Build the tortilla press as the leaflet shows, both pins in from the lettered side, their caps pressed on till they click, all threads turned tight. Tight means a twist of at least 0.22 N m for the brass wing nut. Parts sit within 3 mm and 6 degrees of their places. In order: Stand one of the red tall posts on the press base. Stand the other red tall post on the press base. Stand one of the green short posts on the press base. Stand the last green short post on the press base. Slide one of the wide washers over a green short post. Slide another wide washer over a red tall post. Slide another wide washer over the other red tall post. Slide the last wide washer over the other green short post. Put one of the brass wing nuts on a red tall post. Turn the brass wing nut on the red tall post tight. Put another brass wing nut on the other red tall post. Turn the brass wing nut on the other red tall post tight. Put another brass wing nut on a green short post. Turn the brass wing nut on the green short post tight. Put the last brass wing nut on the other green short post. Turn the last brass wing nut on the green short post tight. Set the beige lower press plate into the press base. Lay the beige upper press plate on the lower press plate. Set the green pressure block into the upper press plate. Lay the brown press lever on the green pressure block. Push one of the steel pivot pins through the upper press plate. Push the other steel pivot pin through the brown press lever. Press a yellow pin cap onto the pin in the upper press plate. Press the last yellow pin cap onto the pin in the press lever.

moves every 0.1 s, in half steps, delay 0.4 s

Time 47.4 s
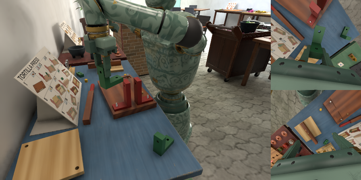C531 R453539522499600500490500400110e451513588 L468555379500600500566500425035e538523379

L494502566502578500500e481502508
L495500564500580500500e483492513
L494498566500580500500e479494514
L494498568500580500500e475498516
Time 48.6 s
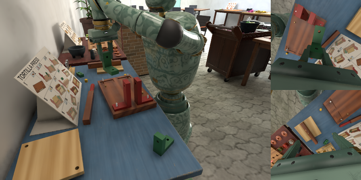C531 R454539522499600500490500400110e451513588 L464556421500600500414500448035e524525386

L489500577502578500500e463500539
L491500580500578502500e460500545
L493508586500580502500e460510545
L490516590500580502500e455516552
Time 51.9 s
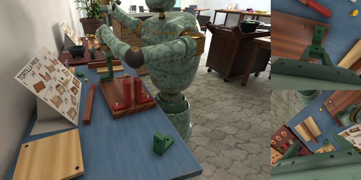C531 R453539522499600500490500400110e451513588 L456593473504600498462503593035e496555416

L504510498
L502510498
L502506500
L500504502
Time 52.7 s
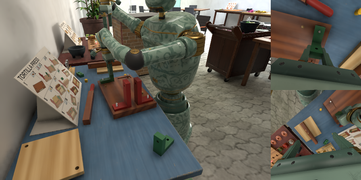C531 R453539522499600500490500400110e451513588 L456598473505600497462505593035e496557417

L502508498505500506500
L504508498
L506506499504500504500
hold
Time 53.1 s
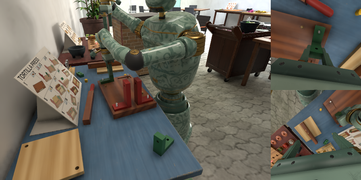C531 R454539522499600500490500400110e451513588 L456598473506600496462506592035e496558418

hold
L502504500
hold
L500498500500500500500
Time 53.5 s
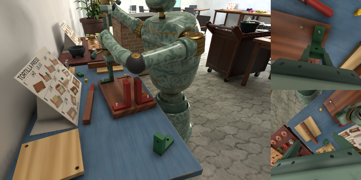C531 R454539522499600500490500400110e451513588 L456600473501600499462501592035e497562415

hold
hold
hold
L502498500500500500515
L502500500
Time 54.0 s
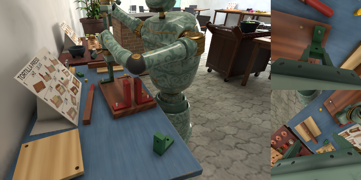C531 R453539522499600500490500400110e451513588 L456600472501600500462501592035e497562415

hold
hold
hold
hold
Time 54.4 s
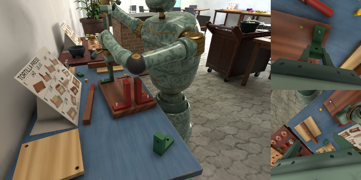C531 R453539522499600500490500400110e451513588 L456600472501600500462501592050e497562415

L502488500
L502474500
L500448500
L502422496
L507396483500494500500
L517388463498488500490
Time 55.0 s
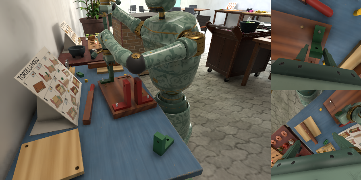C531 R453539522499600500490500400110e451513588 L456598472501600500462501592050e497561415

L532402432500476500500
L544426407500466498500e557436423
L552460388500458498500
L556484380500452498500
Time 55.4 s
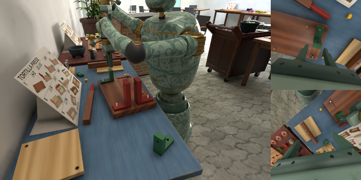C531 R453539522499600500490500400110e451513588 L457581470501600499459501591048e497548414

L559498376500446498500
L559504376500442500500
L561506377498438498500
L561506377498436498500
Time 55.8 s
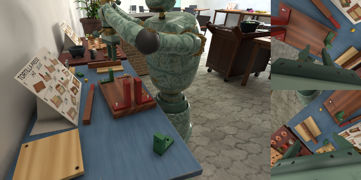C531 R453539522500600500490500400110e451513588 L466568450500600500438501578040e508534399

L558504378500436498500e609508447
L558504378500434498500
L561506377498434498500
L561504375498434498500
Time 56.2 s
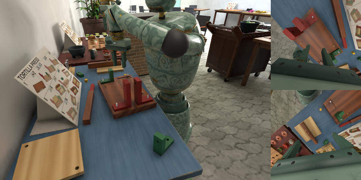C531 R453539522500600500490500400110e451513588 L478568425500600500411500546040e529532381

L559502376498436498500
L559504376498438498500
L559504375498440498500
L559504375498444500500
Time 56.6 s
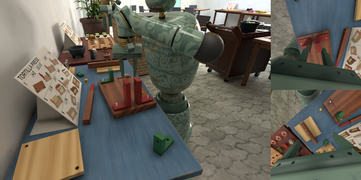C531 R453539522500600500490500400110e451513588 L490569399500600501400500501040e552533371

L559508376498448500500
L556518378498454498500
L549548392498460498500
L542578411498468498500
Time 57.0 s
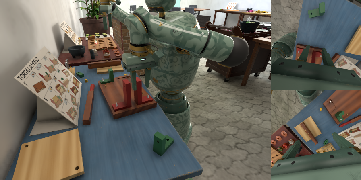C531 R454539522499600500490500400110e451513588 L502570374500600501409501458040e570536369

L529592442498482500500
L517588469
L507566489
L504542498
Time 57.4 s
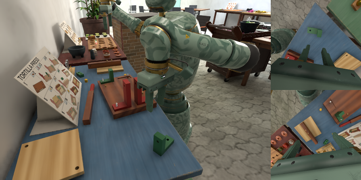C531 R454539522499600500490500400110e451513588 L512576351500600501427501432040e579540369

L502520500498500500500
hold
hold
hold
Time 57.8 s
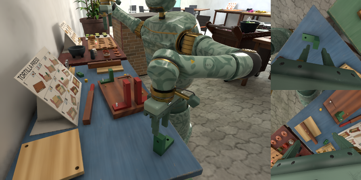C531 R454539522499600500490500400110e451513588 L515592345500600501430501428040e582546369

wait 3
L502516500
L502532498
L502542498
L502542500
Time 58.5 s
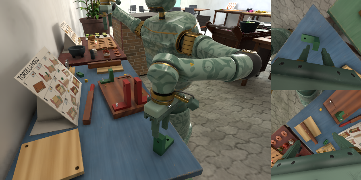C531 R454539522499600500490500400110e451513588 L515594345500600501430501428040e583547369

L502538502
L502530502
L502518500
hold
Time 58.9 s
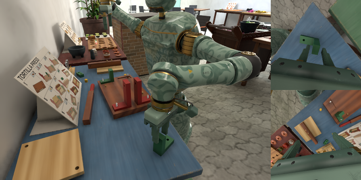C531 R454539521499600500490500400110e451513588 L515601344501600501430501428040e583549369

hold
L500498502500500500460
hold
hold
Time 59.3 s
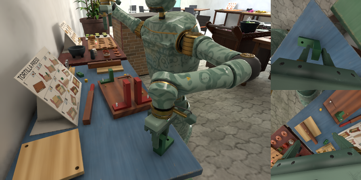C531 R454539522499600500490500400110e451513588 L515606344501600501430501428040e584550369

hold
hold
hold
L500488500
